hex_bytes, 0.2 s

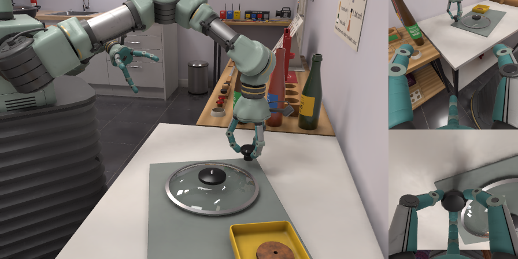R 145 420 810, 0 100 0, -67 0 -74, 39, tips 0 -27 146, 24 14 146, -24 14 146. L -205 314 1209, 64 40 -66, -51 -42 -75, 142, tips 0 82 147, 71 -41 147, -71 -41 147. Camera 476, 0 41 91, 100 1 0

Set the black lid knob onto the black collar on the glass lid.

7F790F6AA7EE802794D48800800800800800800800800800800800800800800800000800800800800800800800800800
